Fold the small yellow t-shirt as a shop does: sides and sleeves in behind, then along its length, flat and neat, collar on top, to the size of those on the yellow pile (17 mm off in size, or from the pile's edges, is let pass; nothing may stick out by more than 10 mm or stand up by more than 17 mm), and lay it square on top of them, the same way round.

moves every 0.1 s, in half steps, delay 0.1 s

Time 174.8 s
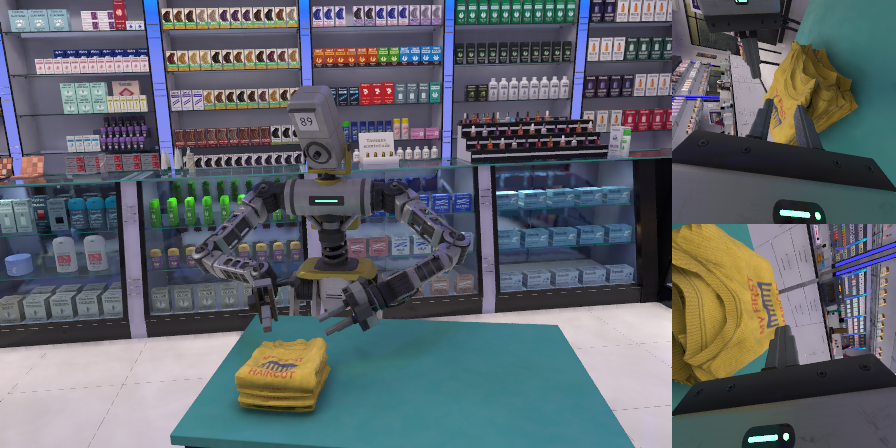C514 R456635535515532406493406467000e396620638 L488637543410540482539592508030e583608608

R519498492528494489500 L508504506
R519498492527494491500 L505506504499500502500
R519500492527494491500 L500508503
R520500493528494489500 L502510501500500503500
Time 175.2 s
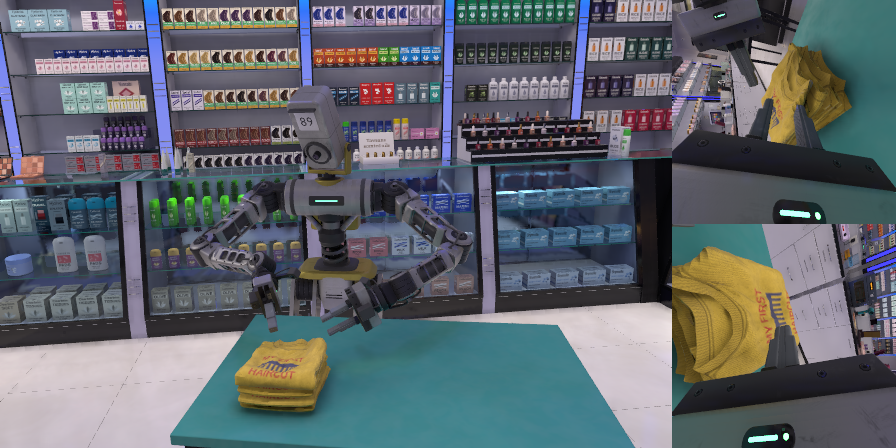C514 R460635533523550417487417446000e398610631 L490639544410539482538592507030e585609609

R520498493528494489500 L500512500
R520500493528494489500 L500518500
R520502493527494491500 L499518502
R519502494527494491500 L500518500499500502500
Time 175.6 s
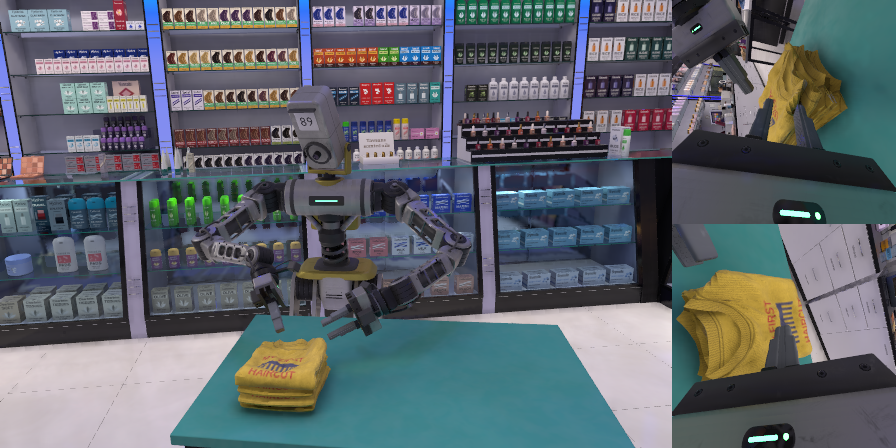C514 R464634532530563428484429432000e400605627 L490641544409538482537592508030e585610610

R521502496527494488500 L502518501e494522508
R521504496527494488500 L502514501
R520506493528494489500 L500508500
R520506493527494491500
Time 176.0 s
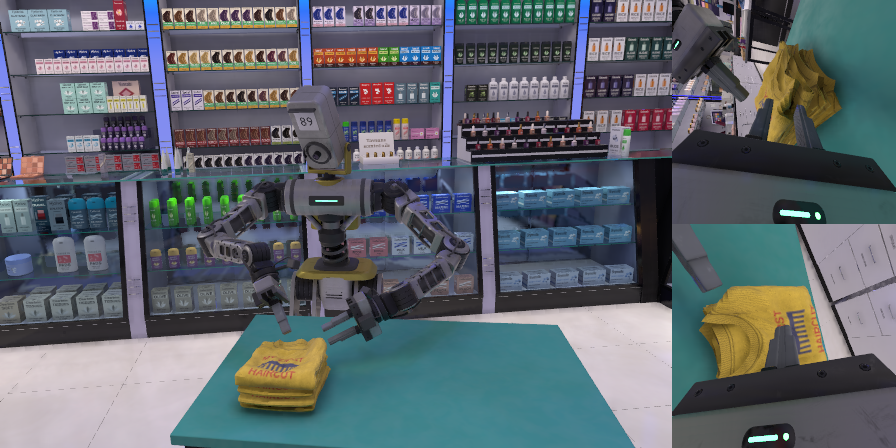C514 R468635531539573443482445418000e406602622 L490644545409537482537593507030e584614611

R521506496527494491500 L500502500
R519506494526494489500
R519508494526494489500
R519510494526494489500
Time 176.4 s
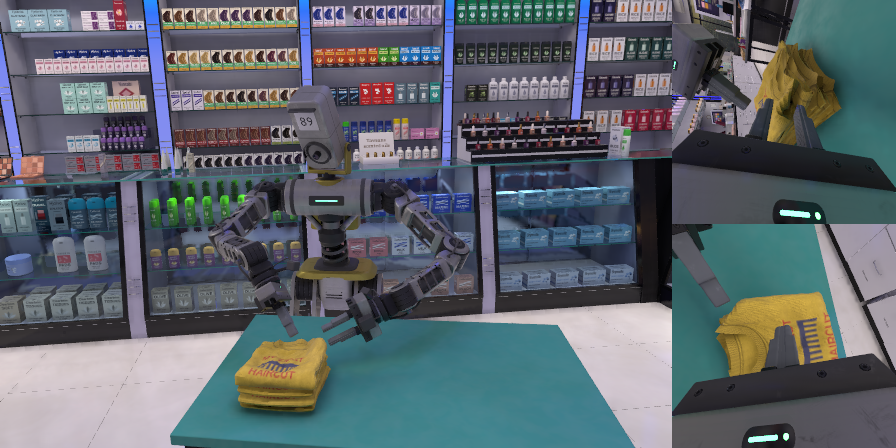C514 R473637529548580463483467407000e419598616 L490645545409537482537593507030e584614611

R519508494524496491500
R515508494520496493500
R510506497516496495500
R506506502510498497500
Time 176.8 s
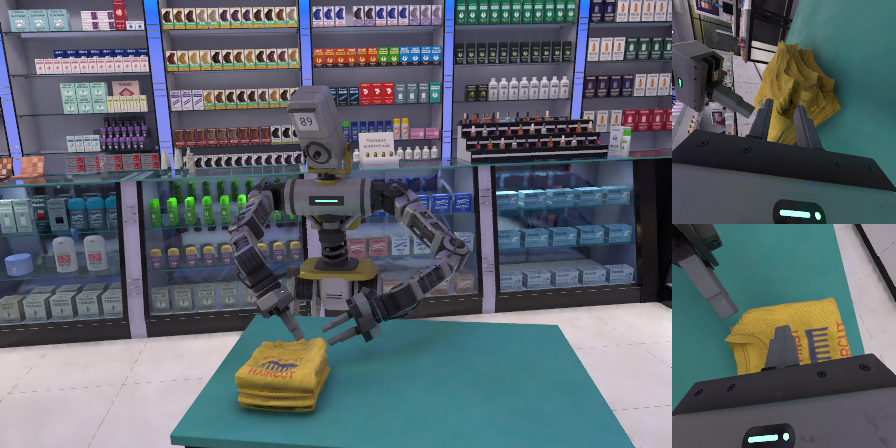C514 R477638528554581478485483403000e438590612 L490645544409538482537593507030e584614611

R502504504506500499500
hold
hold
R498502499
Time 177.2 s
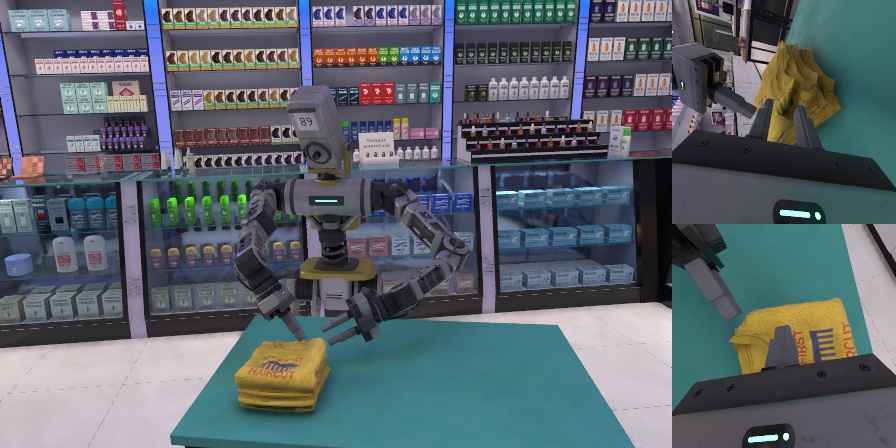C514 R477639529555581479485485402000e442588612 L490645545409537482537593507030e584614611

hold
hold
L498502503500498503500
L495504504499496504500
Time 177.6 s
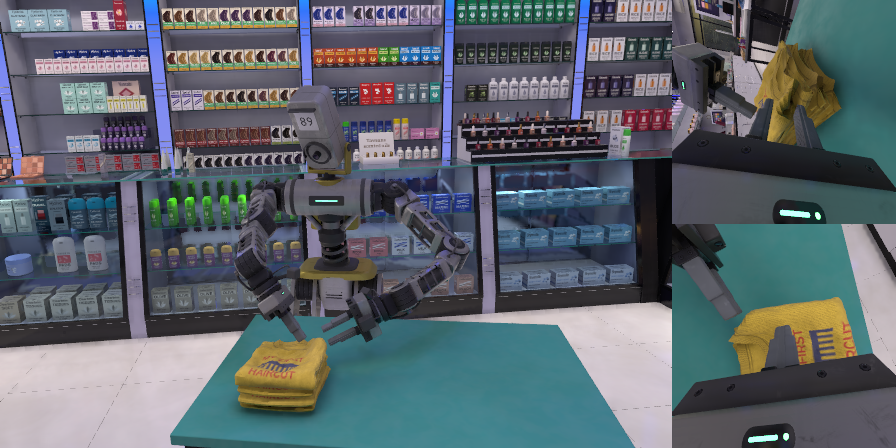C514 R477639529554581479485485402000e442588612 L490645545409537481537593507030e584614611

L492504507498492506500
L491504506497488508500
L489504504498488509500e501526518
L487504500497488510500e494530518
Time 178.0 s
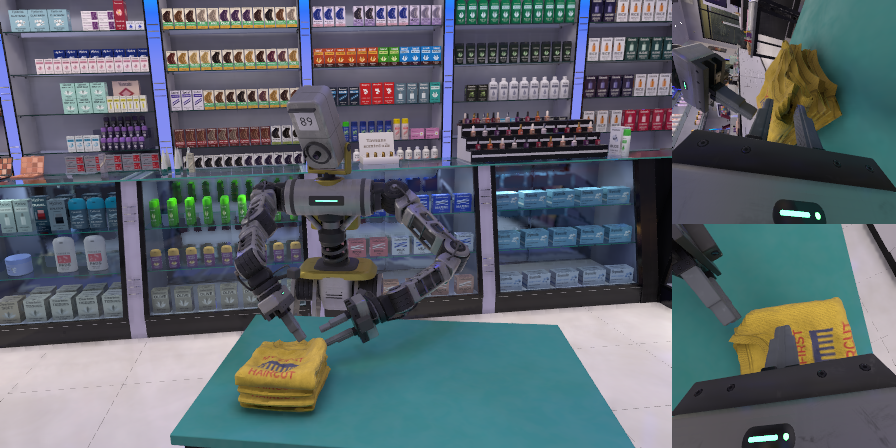C514 R477639529554581479485485402000e443588612 L488646546409532474531595508030e585618614

L486502499497488510500e492528517
L486500499497488508500e492524514
L487500498498492506500e492520511
L491500496498494506494e491516508
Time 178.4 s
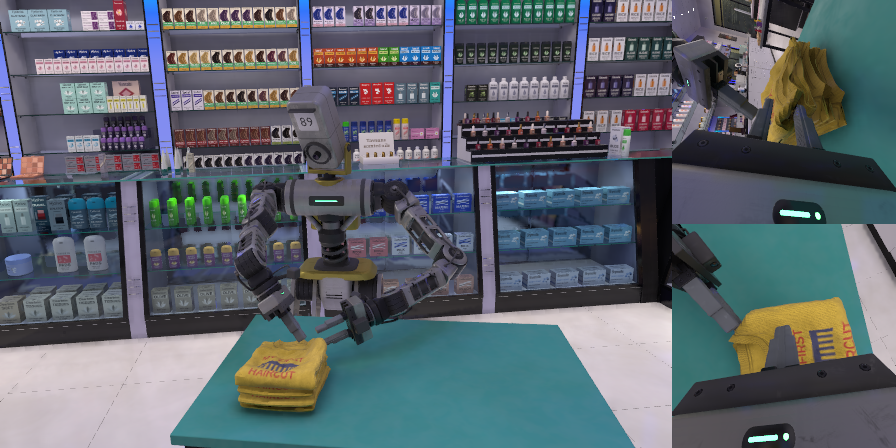C514 R477639529554581479485485402000e443588612 L485646546409526466524597509030e583624617

L497502498e494512505
L499506502e498506506
Le499502502
L501500498500500500494
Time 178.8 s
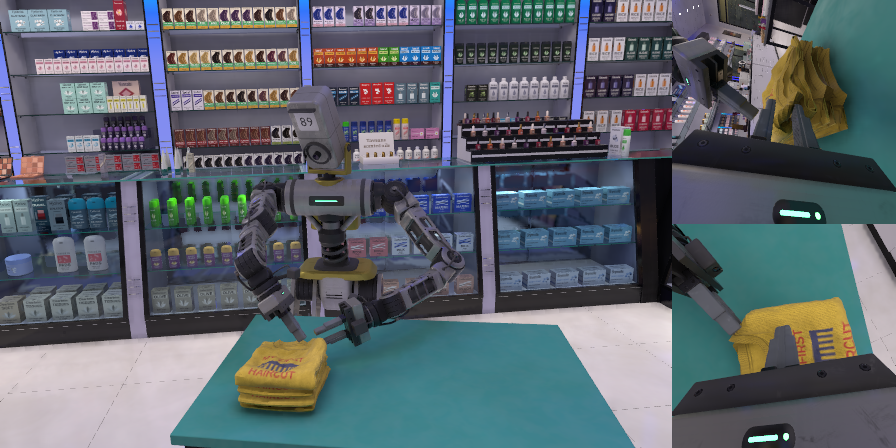C514 R477639529554581479485485402000e443588612 L484647545409524465522597508024e582625618

L503502500
L502504501
hold
L500502500500500500494
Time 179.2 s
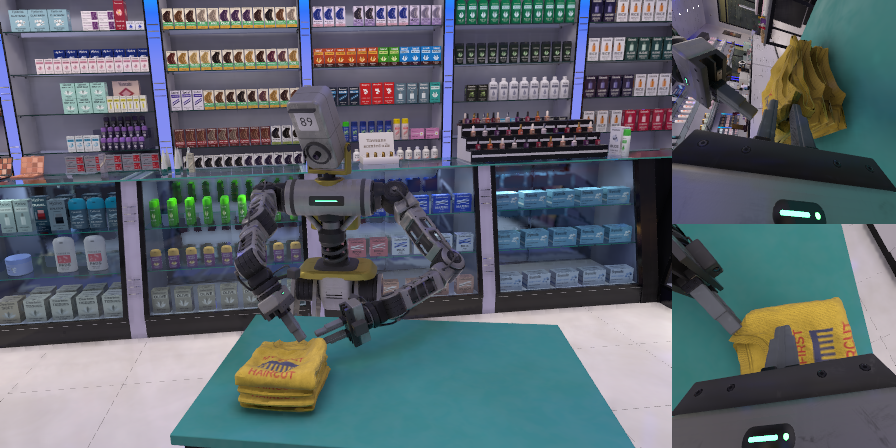C514 R477639529554581479485485402000e443588612 L485647545409524465522597508018e582625618

L500504500
L500504500
L502504501
L500502500
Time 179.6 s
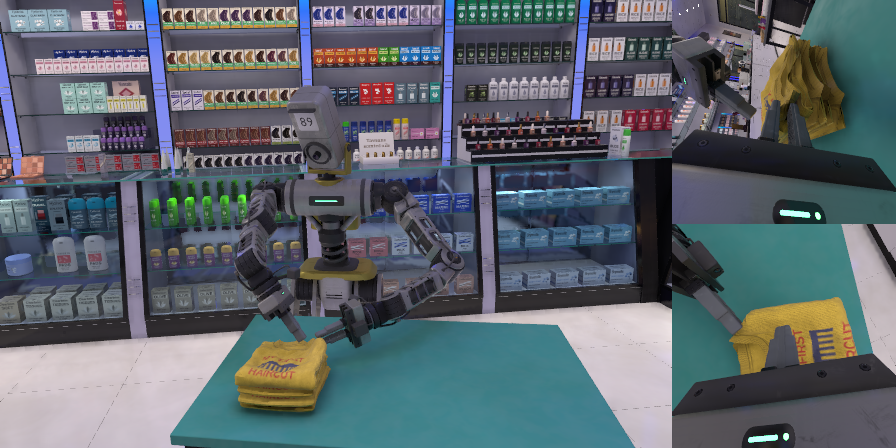C514 R477639529554581479485485402000e443588612 L485648545409524465522597508012e582626618

L498500499
L496498499
L494500498
L494500498500500500494
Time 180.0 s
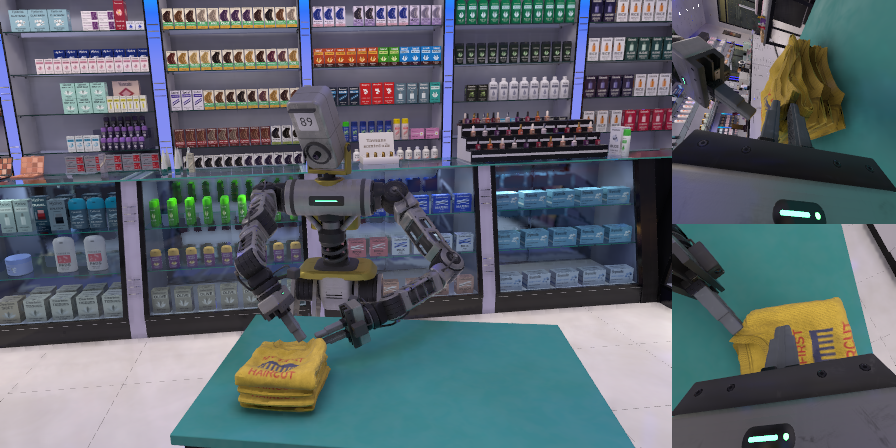C514 R477639529554581479485485402000e443588612 L484648545409524465522597508012e581626618

L497502498500500500494
Re493504500 L500504500500500500495
R503500500e480510503 L502506501
R509502502498500499500e469520501 L502506501
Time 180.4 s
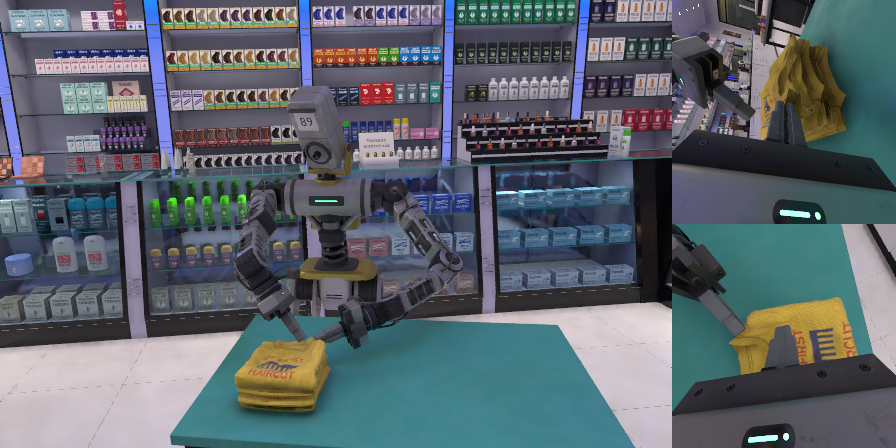C514 R477639529554581479485485402000e441589612 L484648545409524465522597508002e581627618

R515508504497500500500
R519512504496500502500
R521516506
R519516504496500499500
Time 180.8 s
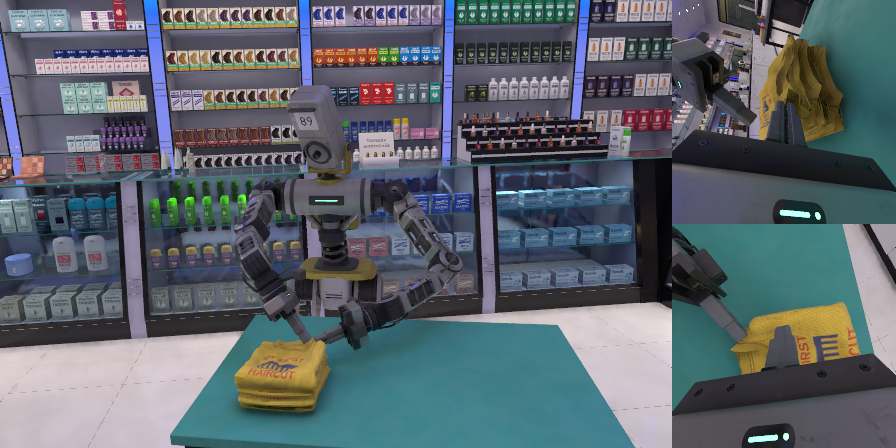C514 R480641530554581478485483403000e437593612 L484649545409524465522597508002e580627618

R515516504496500499500
R509518504496500499500
R508520503494500501500
R506522502
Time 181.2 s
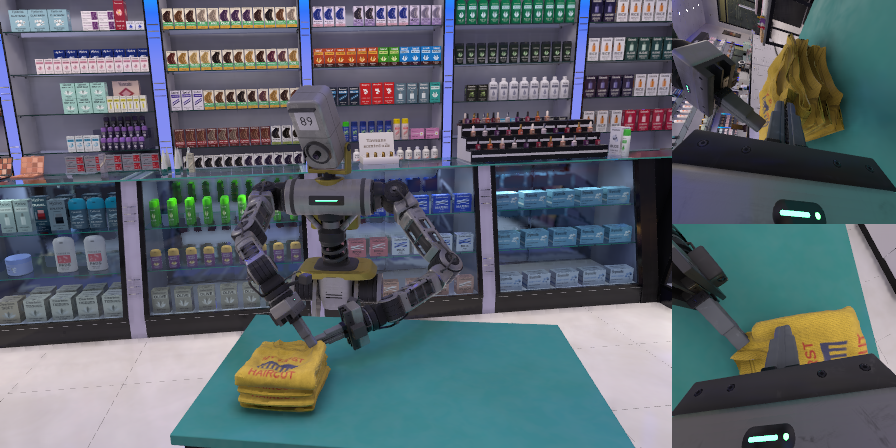C514 R483645531554580474485479403000e433598614 L484649545409524465522597509002e581627618

R506524502496500502500
R504524501494500501500
R502526501
R502526501497500500500
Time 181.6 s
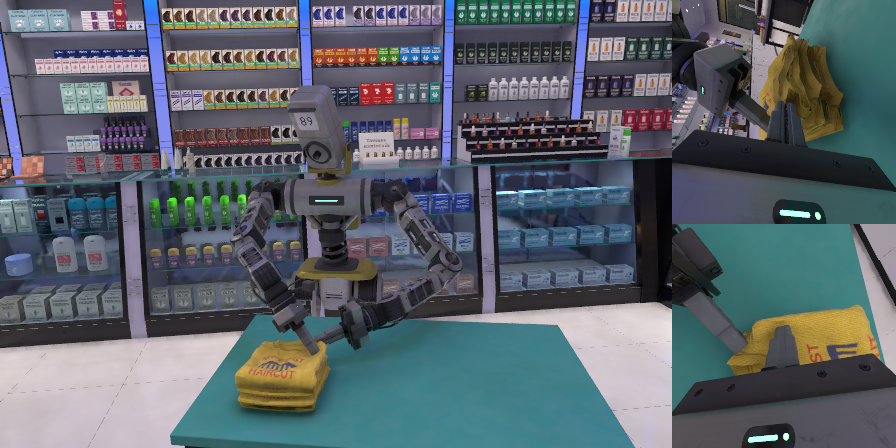C514 R484650531553580472485476404000e433601614 L484649545409524465522597508002e581627618

R502520501497500500500
R500514500497500500500
R498508499
hold
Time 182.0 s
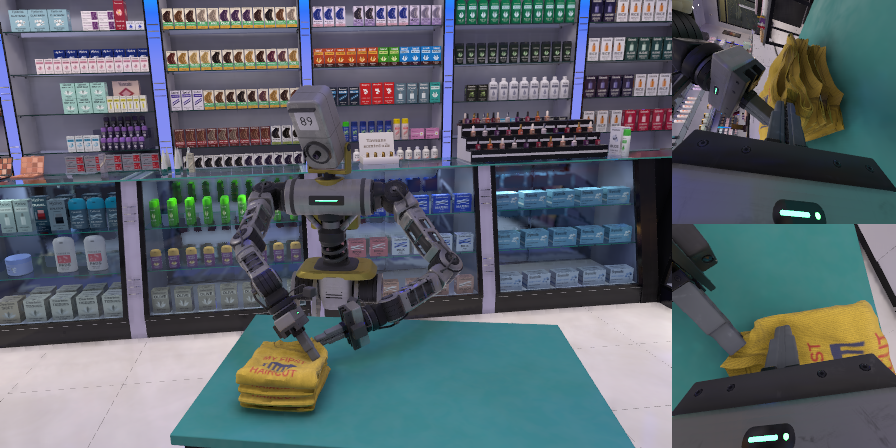C514 R485653531553579471485474404000e433603615 L484649545409524465522597509002e581627618

hold
hold
hold
R500500500
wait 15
L502500501500496500500
L502500501500492500500
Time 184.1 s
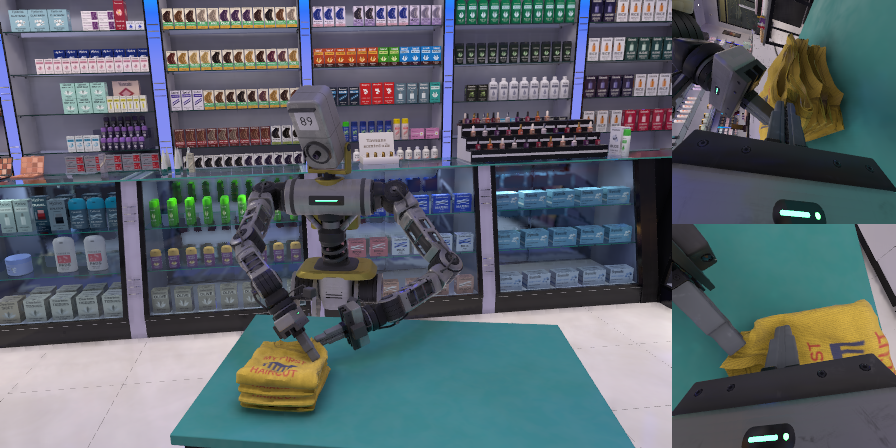C514 R485653531553579471485475404000e432603615 L484649545410524465522597509002e581626619

L503502502500488500500
L505502504500484500500
L504502505500480500500
L502502507500478500500
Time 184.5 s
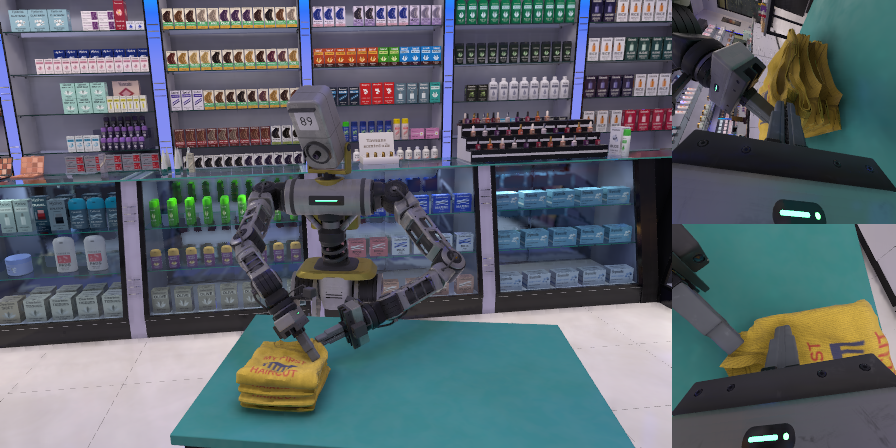C514 R485653531553579471485475404000e433603615 L485649546414524456522597511002e585623618

L502500507500482500500
L506500505500484500500e508420456
L508504503500482500500e499442469
L509506504500480500500
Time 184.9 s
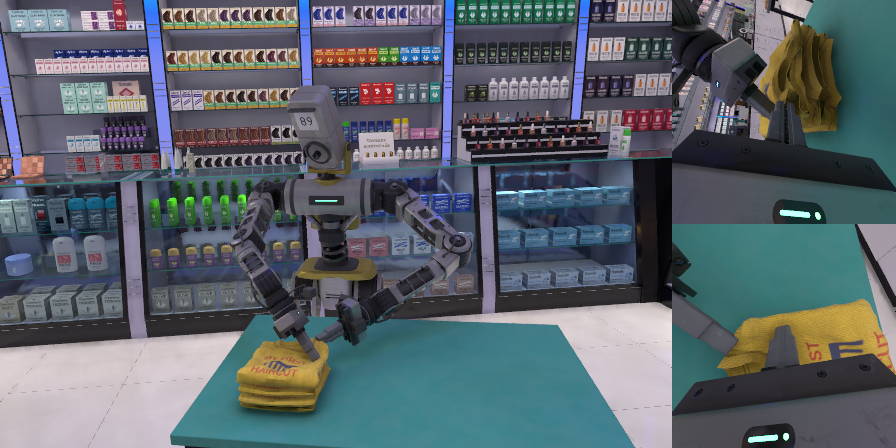C514 R485653531553579471485475404000e432604615 L485649547421524444519597514002e587608610

L506504505500478500500
L506506505500478500500
L506506505500480500500
L506504505500480500500
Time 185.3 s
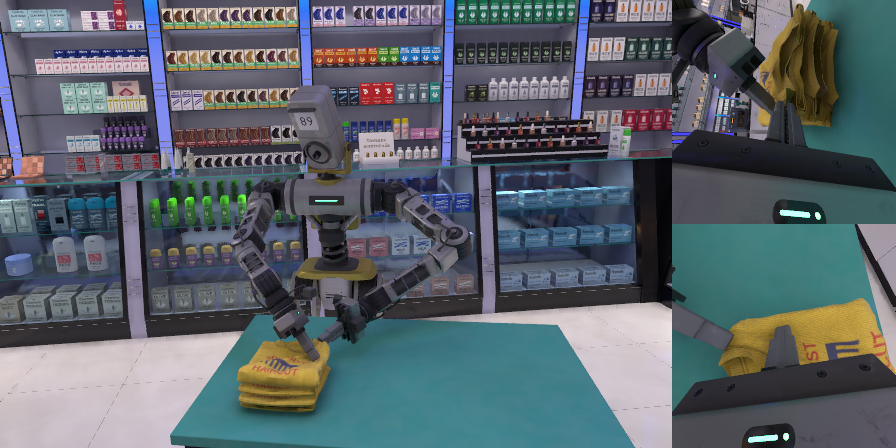C514 R485653531553579471485475404000e433603615 L487650547431523432517597516002e585604607

L505502504501482498500
L502502504501486498500e489496492
L503502502500492500500
hold
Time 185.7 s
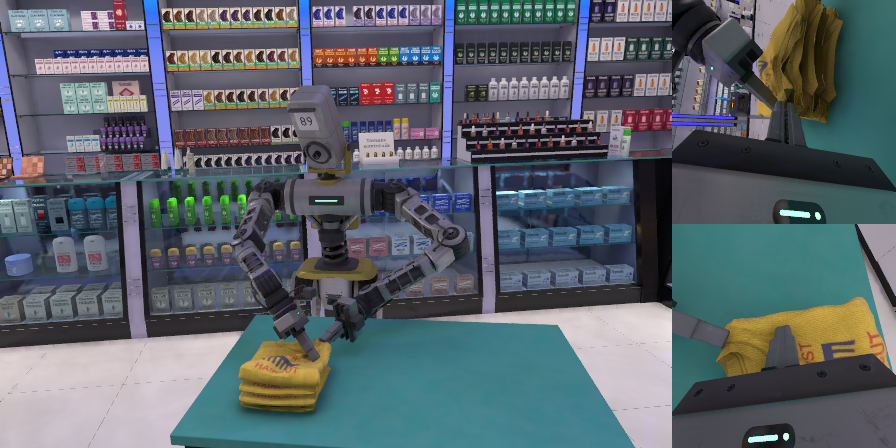C514 R485653531553579471485475404000e433604615 L488651548439524425516597519002e583604606

hold
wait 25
R500498500
R500496500497500500500
R500492500496502502500
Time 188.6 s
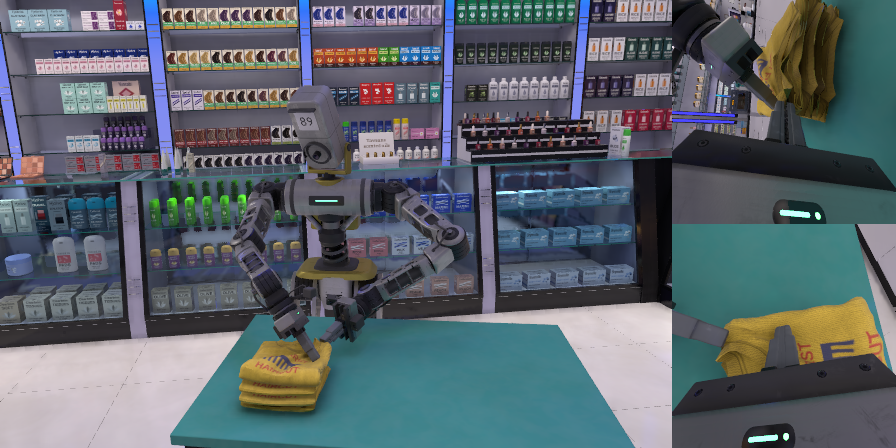C514 R485653531553579471485474404000e432604615 L488651548439524424515597519002e583604606

R499490502495502504500
R499484502492502504500 L497500500
R496480502489502504500 L496498499
R496476502486504505500e462494504 L496498499
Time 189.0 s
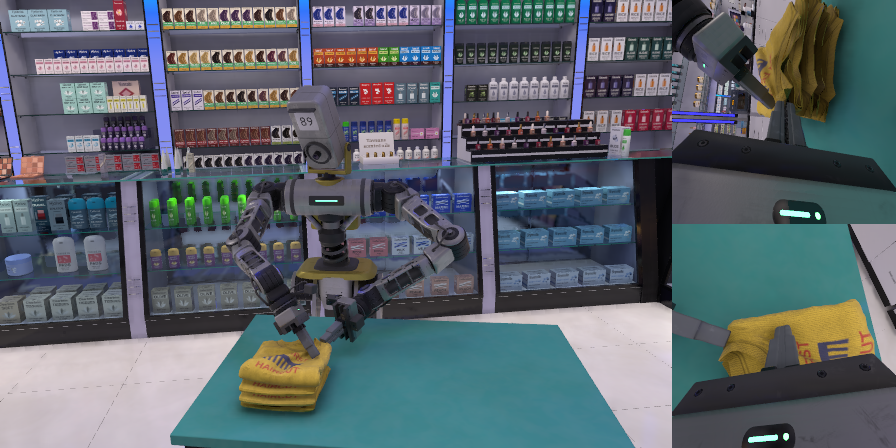C514 R484650531551579466485469406000e426604616 L488651548439524424515597519002e583604606

R496474502485504506500 L494498501
R496472502484504508500 L493498500
R495470504481504508500 L493498500
R490472503481504508500 L496498499
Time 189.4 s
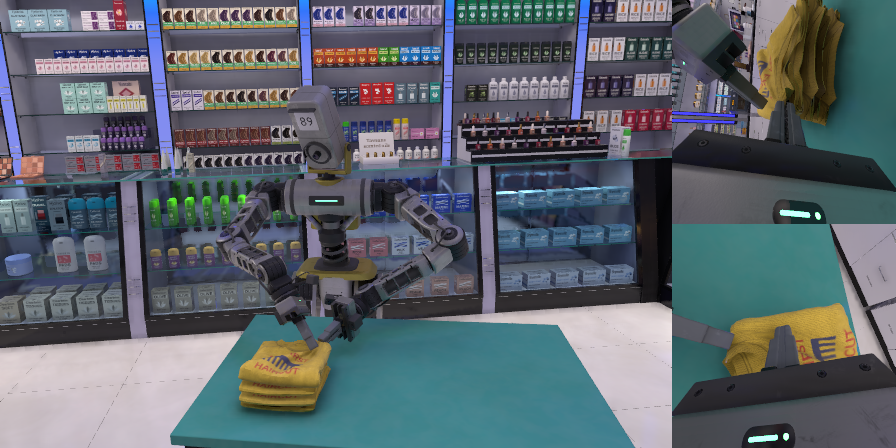C514 R484645532546577457484459410000e421603617 L487651548439524424515597519002e582604606

R489472502482504507500 L496498499500500500512
R486474502482504507500 L496496499e493488492
R482474501481506508500 L497496498e493482490
R477474500481506508500 L498496499
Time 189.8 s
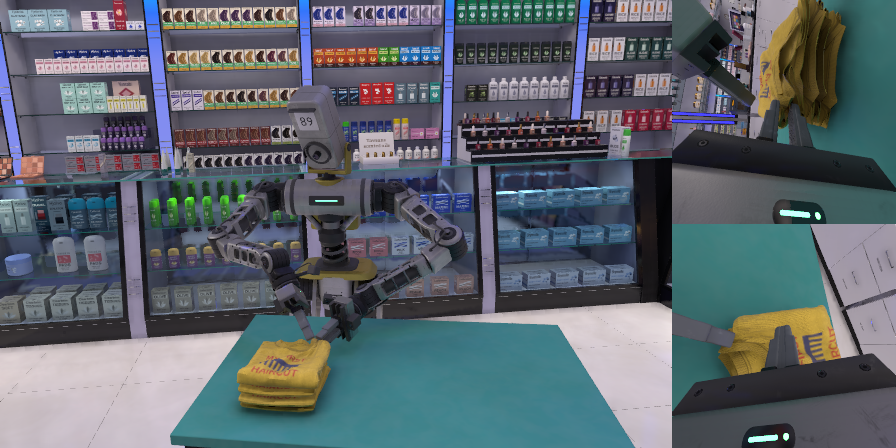C514 R481639532539572443484445418000e412601619 L486650548439524424515597519014e580602604

R477476500481504508500 L500498500500500500508
R476476499482504507500 L500496500
R474478501484506508500 L498494499
R473478499483506510500 L500496500
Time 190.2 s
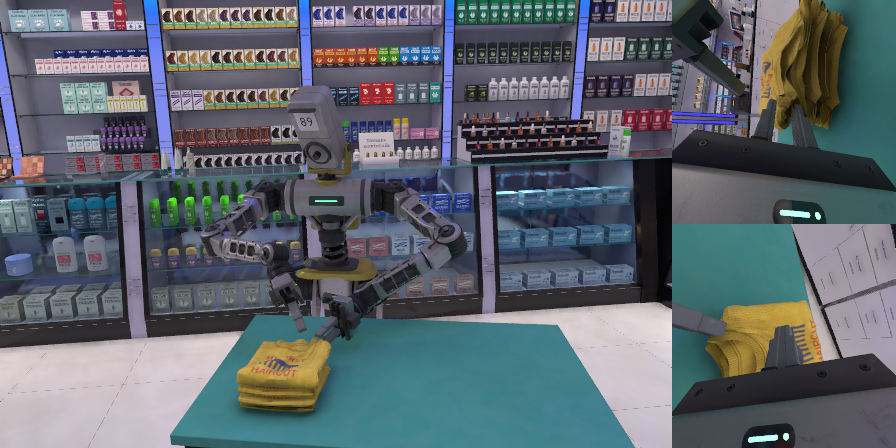C514 R476634532534567434484434426000e408601621 L485649548439524424515597519022e580602604

R473480499481504508500 L502498504
R473482499481504508500 L507498508
R476484499482504507500 L510498513
R477484497482504507500 L514496515499500502500
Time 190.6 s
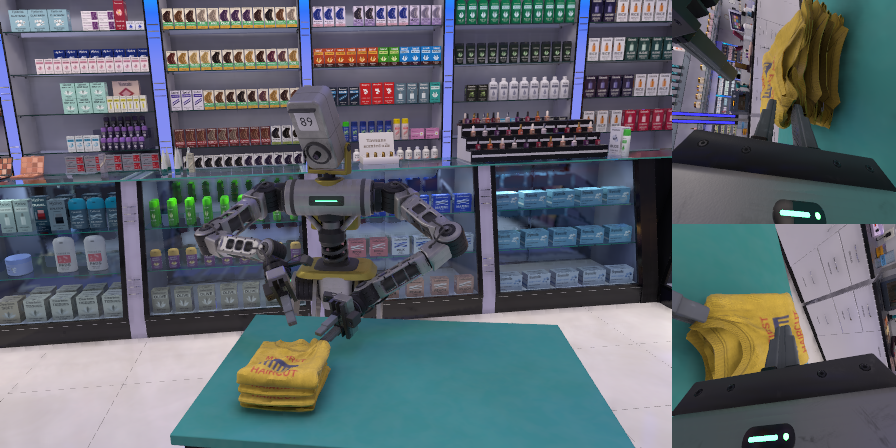C514 R470630532527559424486424436000e403601624 L486649549439524424515597519022e581601604

R475484496481506508540 L515494516
R475486493481506508540 L512490514499502502500
R476486492481504508540 L512488511
R476486489483504510540 L508482509
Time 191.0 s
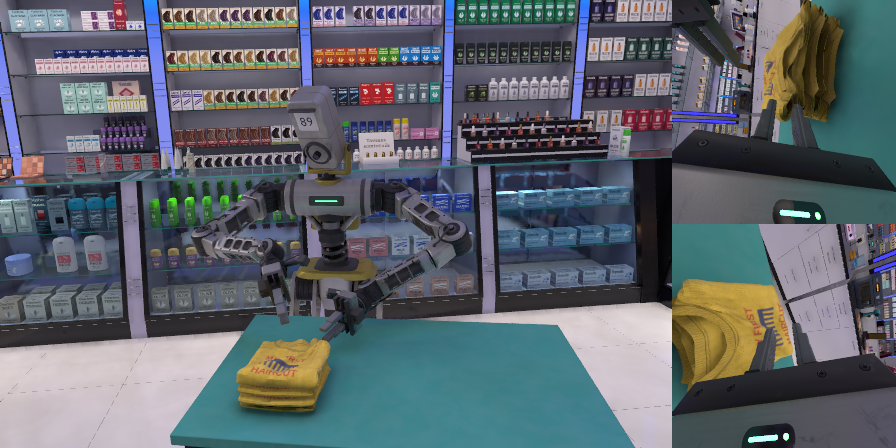C514 R465626531521550416489416448039e400603626 L489647552439523424514597518022e585601606

R476486489482506507540e492502507 L508476506499500502540
R475488486482506507532 L506470505499500502540e510476500
R474488485481504508500 L506468505499500502540e508466496
R472490481481504508500 L503468502499502502540e505470496
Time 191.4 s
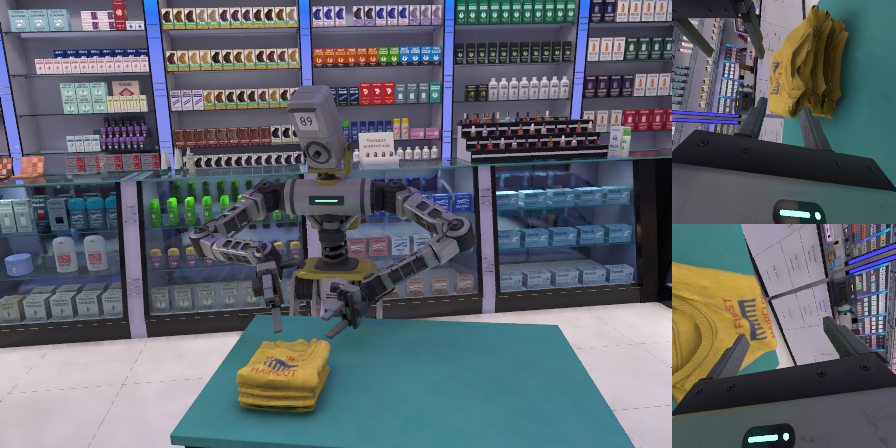C514 R459623529514538408493408461110e398604628 L491641554438522424514598517070e588595606

R473488479481506508500 L503470500499502502540
R476490482484506508500 L502470497
R478492483484504508500 L501470496
R478494483485504506500 L500470493497500500500e498476496
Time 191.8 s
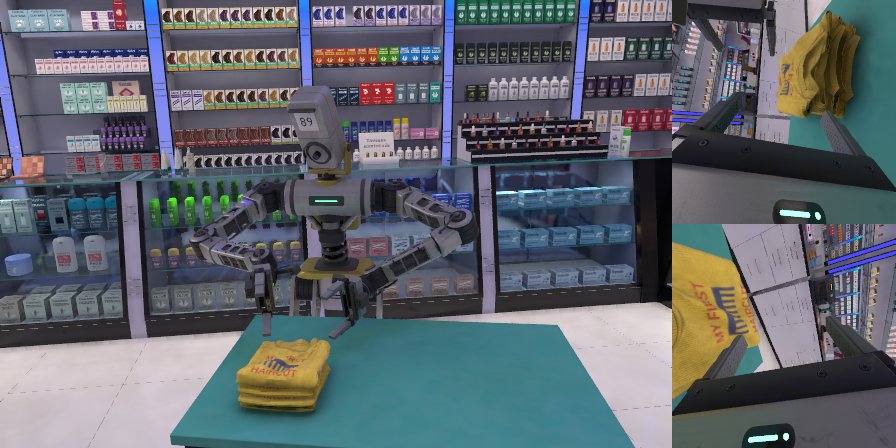C514 R454621525510527404497404472110e398606629 L491636554437521425513598516110e589592606

R481496486489504504500 L500470490e495470494
R487496488492502504500 L498472489499502502500e500474497
R490496490492502504500 L498476489e498484499
R492498494493502502500 L499482484499500502500e497488498
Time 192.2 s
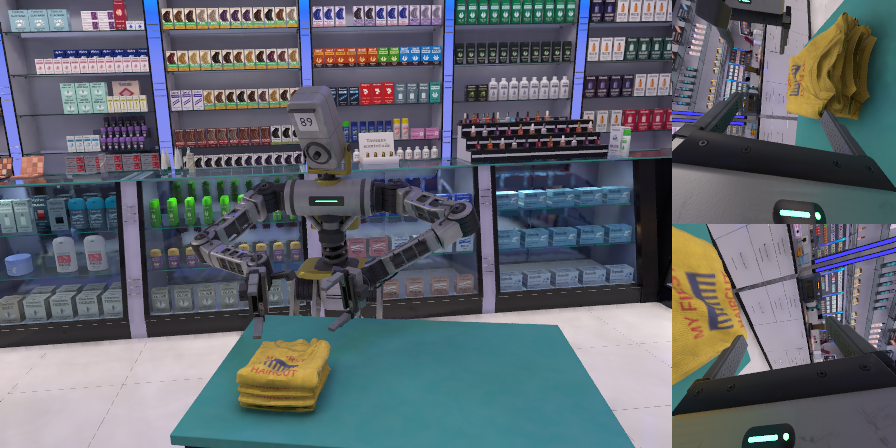C514 R450620522506519402501402481110e399609629 L491629552437520425512598515110e589585606

R495500496 L496484482
L493484480
L491486478499502502500e490486493
L491488476e484486491
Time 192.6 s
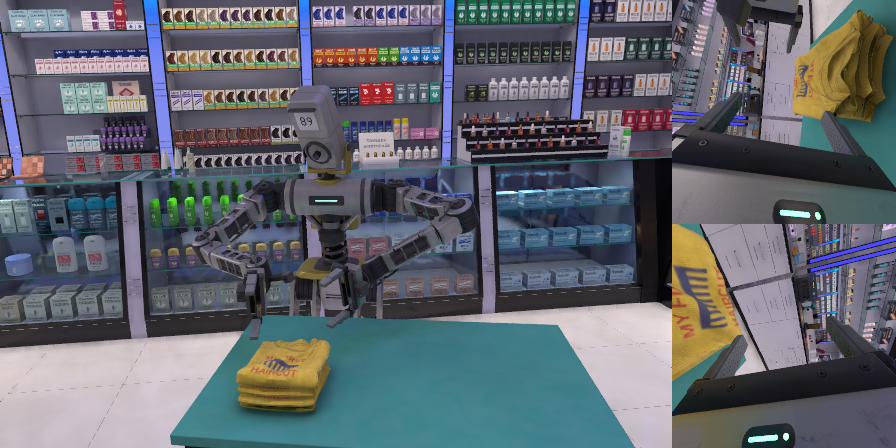C514 R449620521505516401501401484110e399609630 L490626548437519425512598515110e588584605

L491492476e484488491
L493494480497500500500e486492492
L494498485e488498493
L497498488e494502495
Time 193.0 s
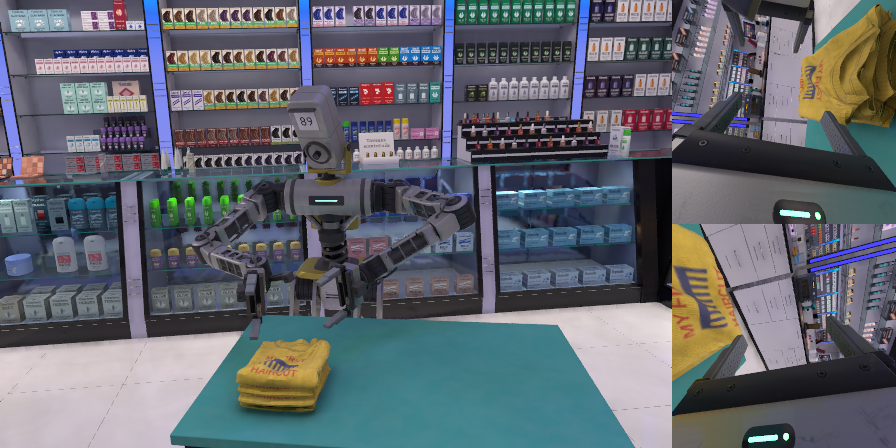C514 R449620521505516401501401484110e399609630 L488624543436517425511598513110e585581603

L496498492
hold
hold
hold
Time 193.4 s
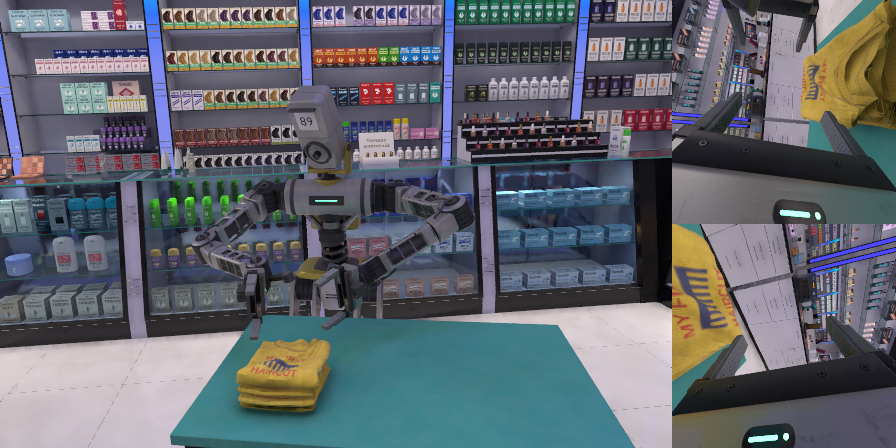C514 R449620521505516402501401484110e399609630 L488623541436517425511599513110e584581603

R498504486 L496502495
R496506472 L493502490
R495508464 L490504487
R493508462 L491504486
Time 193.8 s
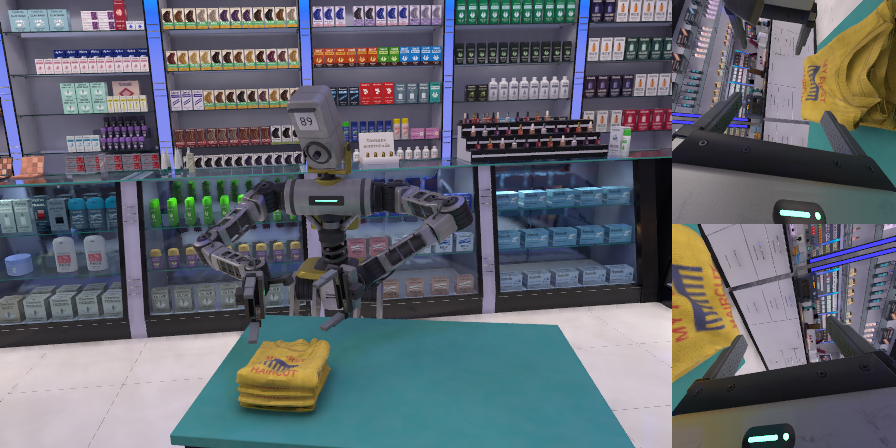C514 R449620517505516402501401484110e401609628 L487624540436517425511599513110e583581602

R495508461 L491504486
R495508461 L489504484
R495510461 L489504484
R493510462 L489502484
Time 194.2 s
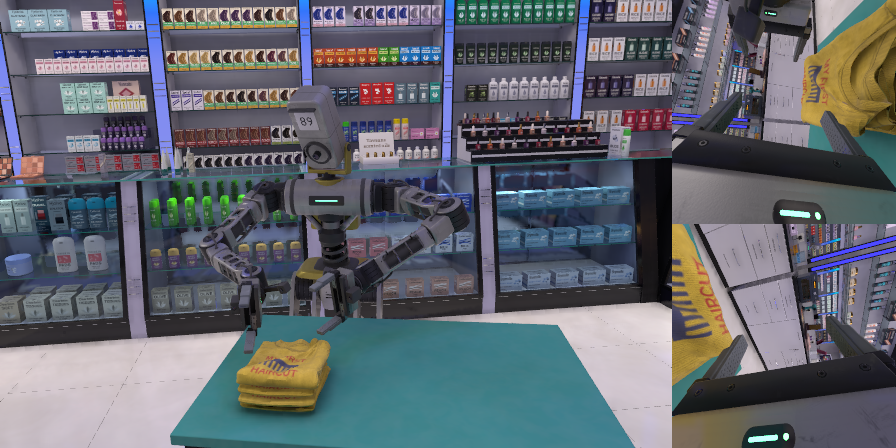C514 R447622508505516401501401484110e406609625 L485625537436517425511599513110e580582601

R494510465 L490502487
R496510469 L491506488
R497512480 L495514494
R498516493 L500522497
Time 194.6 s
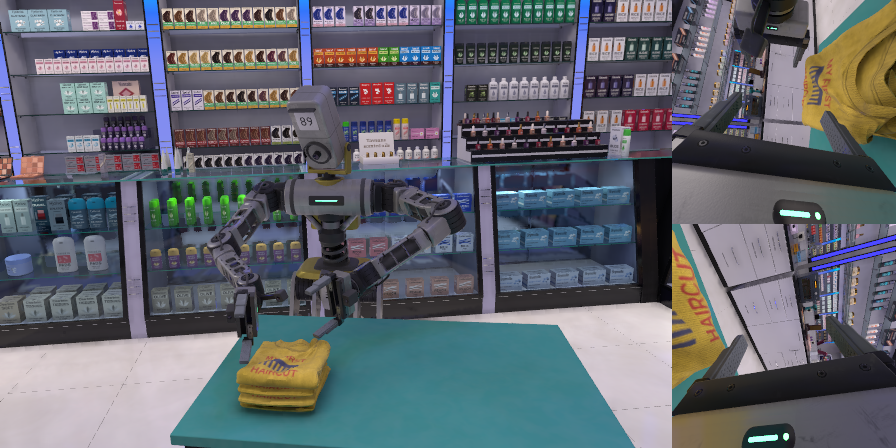C514 R446625501505516402501401484110e413608621 L482626534436517425511599513110e577583599

R500522500 L502526501
R500524500 L500530500
R500524500 L500532500
R500524500 L500532500
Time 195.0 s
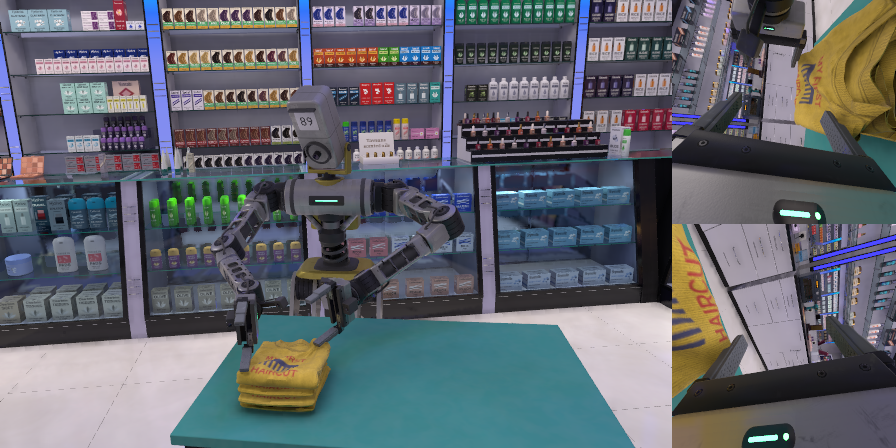C514 R446630501505516401501401484110e416611621 L482633534436517425511599513110e576588599

R500524500 L500530500
R500524500 L500530500
R498522499 L500528500
R500520500 L500526500
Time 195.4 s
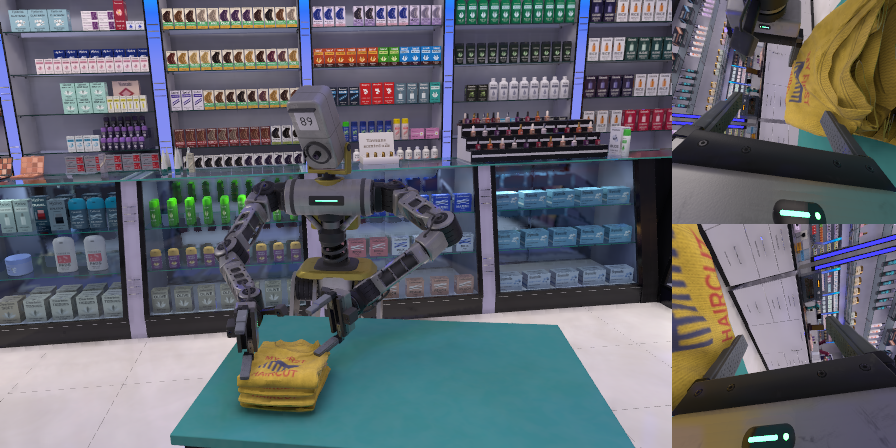C514 R446634501505516402501401484110e418613622 L483638534436517425511599513110e575592599

R500512500 L500516500
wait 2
R500500500
hold
R500498500 L500496500
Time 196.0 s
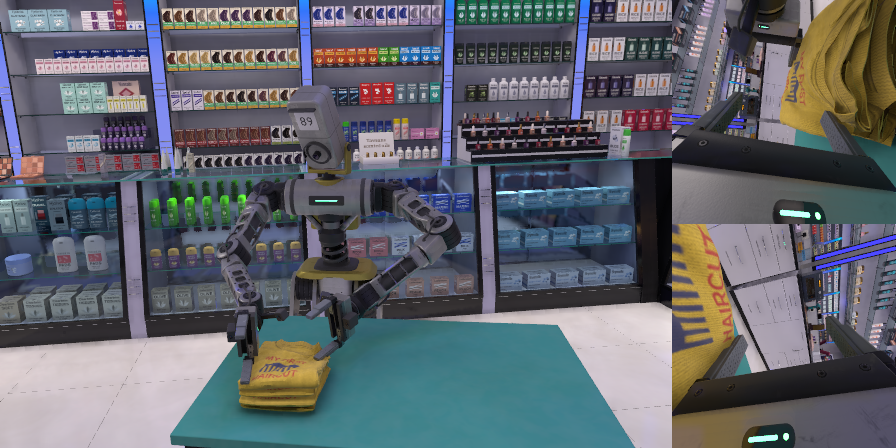C514 R446636501505516402501401484110e420615622 L482641534436517425511599513110e575594599

R500494500 L500488500
R500490500 L501474498
R500486500 L500460497
R500480500 L499452494
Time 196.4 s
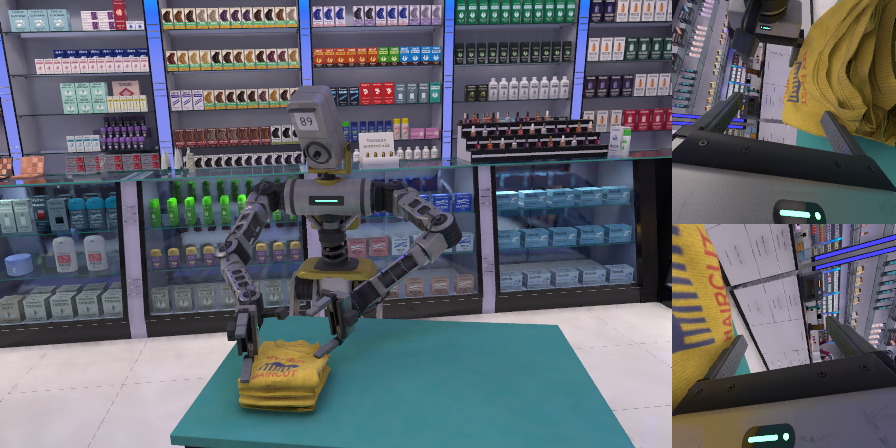C514 R446635501505516402502401484110e419614622 L483637534436517425511599513110e576591599

R500476500 L499448494
R502478501 L499458492
R500480500 L498470489
R501482498 L498482483
